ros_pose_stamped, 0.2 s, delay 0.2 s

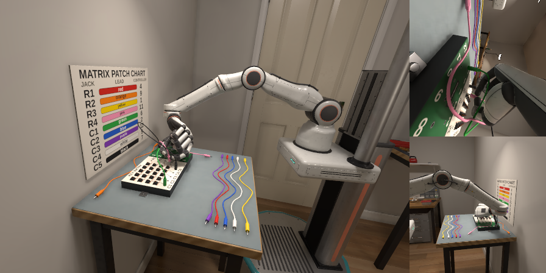R 722 197 69, 34 82 -46, -91 41 6, 0, tips 23 53 155, 29 76 158, 9 64 89, -14 62 79, -31 60 72. Base. Camera 587 861 413, 0 -94 -34, -100 -3 9
pose: {position: {x: 0.7223, y: 0.1970, z: 0.0685}, orientation: {x: -0.449, y: 0.727, z: 0.303, w: 0.423}}
gripper: {position: 0.0000}
thumb: {thumb_x: 0.0225, thumb_y: 0.0530, thumb_z: 0.1554}
index: {index_x: 0.0290, index_y: 0.0763, index_z: 0.1583}
middle: {middle_x: 0.0092, middle_y: 0.0645, middle_z: 0.0887}
ring: {ring_x: -0.0144, ring_y: 0.0617, ring_z: 0.0787}
little: {little_x: -0.0314, little_y: 0.0598, little_z: 0.0716}
base: {forward: 0.0000, left: 0.0000, turn_left: 0.000}

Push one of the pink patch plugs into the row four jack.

pose: {position: {x: 0.7183, y: 0.1988, z: 0.0624}, orientation: {x: -0.438, y: 0.721, z: 0.320, w: 0.431}}
thumb: {thumb_x: 0.0265, thumb_y: 0.0677, thumb_z: 0.1483}
index: {index_x: 0.0292, index_y: 0.0629, index_z: 0.1499}
middle: {middle_x: 0.0092, middle_y: 0.0644, middle_z: 0.0888}
ring: {ring_x: -0.0150, ring_y: 0.0615, ring_z: 0.0786}
little: {little_x: -0.0308, little_y: 0.0597, little_z: 0.0718}
base: {forward: 0.0000, left: 0.0001, turn_left: 0.000}
